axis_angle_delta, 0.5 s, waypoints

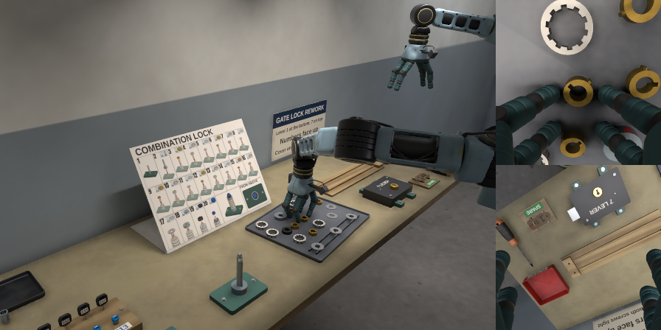R 471 -199 379, 0 0 -100, 44 90 0, 112, tips 19 -66 131, 19 66 131, -19 66 131, -19 -66 131. L 549 250 19, 0 0 -100, -1 100 0, 32, tips 19 24 131, 19 -24 131, -19 -24 131, -19 24 131. Base. Camera -143 1153 660, 66 -64 -39, -69 -72 2

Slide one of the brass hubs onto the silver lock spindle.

right position: 0.0 0.0 0.0
left position: 0.0 0.0 -0.1; rotation: -0.30 0.07 -0.95 0.4; gripper: 0.9; thumb: 0.0 -0.6 0.0; index: 0.0 0.7 0.0; middle: 0.0 0.7 -0.1; ring: 0.0 -0.8 0.0
base: 0.0 0.0 0.0
